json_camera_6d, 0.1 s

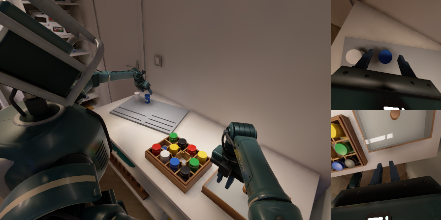R 197 241 543, -2 85 53, 70 39 -60, 20. L -144 -142 1257, 27 49 83, 84 30 -45, 70. Base. Camera 1500, 2 -85 -53
{"right": {"position": [0.197, 0.241, 0.543], "rotation": [0.718, -0.355, 0.598, 0.695, 0.394, -0.601], "gripper": 0.020}, "left": {"position": [-0.144, -0.142, 1.257], "rotation": [0.468, -0.818, 0.334, 0.841, 0.298, -0.451], "gripper": 0.070}, "base": [0.000, 0.000, 0.000]}

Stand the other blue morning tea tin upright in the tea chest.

{"right": {"position": [0.197, 0.241, 0.543], "rotation": [0.719, -0.356, 0.597, 0.695, 0.393, -0.602], "gripper": 0.020}, "left": {"position": [-0.145, -0.126, 1.266], "rotation": [0.465, -0.819, 0.336, 0.844, 0.296, -0.448], "gripper": 0.070}, "base": [0.000, 0.000, 0.000]}
